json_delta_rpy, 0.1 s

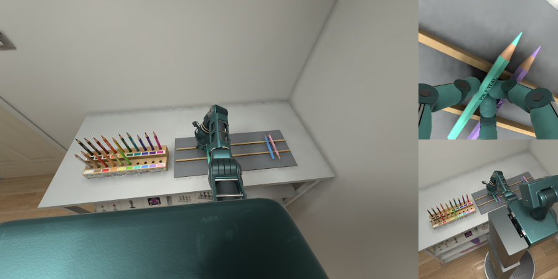R 77 549 33, 14 0 -99, 99 2 14, 8, tips 0 -19 152, 8 4 152, -8 4 152. Base. Head 85 52. Camera 37 75 717, 5 61 -79, 100 -9 0

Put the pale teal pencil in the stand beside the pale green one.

{"arm": {"position": {"x": -1.0, "y": 0.2, "z": 7.7}, "grip": 0.00}}
